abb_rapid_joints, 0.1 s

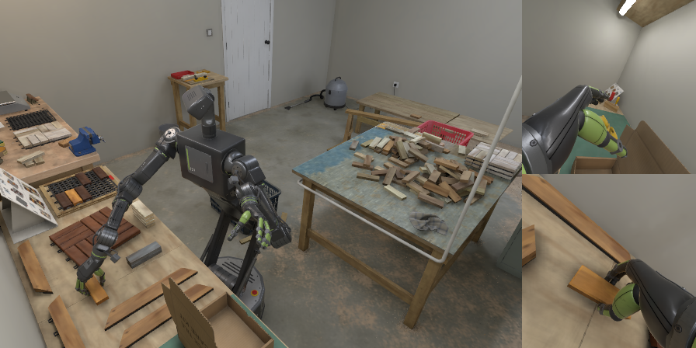R joints 60 8 -65 55 23 -65 58, 658 -65 26, 1 0 -100, 99 -16 1, 42, tips 15 18 125, 24 75 126, 7 75 125, -10 41 58, -21 40 53. L joints 9 42 33 144 0 -91 89, 392 502 413, 92 20 -35, 8 -94 -34, 96, tips 15 12 123, 21 -106 124, 4 -106 125, -13 -107 122, -28 -104 102. Torso joints 461. Base. Camera 971 977 1126, -68 -49 -54, -59 80 1
T_ROB_R: MoveAbsJ [59.5,7.7,-64.7,54.6,23.1,-64.9,57.7], vmax, fine, tool0;
T_ROB_R: g_MoveTo 42.1;
T_ROB_R: Set_thumb [15.0,18.2,124.7];
T_ROB_R: Set_index [23.6,75.2,125.7];
T_ROB_R: Set_middle [6.8,75.4,125.4];
T_ROB_R: Set_ring [-9.8,40.7,58.1];
T_ROB_R: Set_little [-21.3,39.8,53.0];
T_ROB_L: MoveAbsJ [8.7,42.0,33.1,143.6,0.4,-91.3,89.4], vmax, fine, tool0;
T_ROB_L: g_MoveTo 96.0;
T_ROB_L: Set_thumb [15.1,12.0,123.1];
T_ROB_L: Set_index [21.1,-105.7,124.2];
T_ROB_L: Set_middle [4.0,-106.3,125.3];
T_ROB_L: Set_ring [-12.5,-106.9,121.6];
T_ROB_L: Set_little [-28.2,-104.4,102.2];
Set_torso [460.9];
Set_base [0.0,0.0,0.0];

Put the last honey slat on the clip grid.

T_ROB_R: MoveAbsJ [60.1,11.9,-63.5,64.5,22.3,-70.1,59.1], vmax, fine, tool0;
T_ROB_R: g_MoveTo 27.1;
T_ROB_R: Set_thumb [16.0,30.8,122.5];
T_ROB_R: Set_index [23.4,68.5,124.7];
T_ROB_R: Set_middle [5.6,68.5,123.5];
T_ROB_R: Set_ring [-9.9,41.7,56.1];
T_ROB_R: Set_little [-21.3,40.6,51.7];
T_ROB_L: MoveAbsJ [8.7,42.1,33.1,143.7,0.4,-91.4,89.4], vmax, fine, tool0;
T_ROB_L: Set_thumb [15.0,11.9,123.1];
T_ROB_L: Set_index [21.1,-105.6,124.2];
T_ROB_L: Set_middle [4.0,-106.2,125.3];
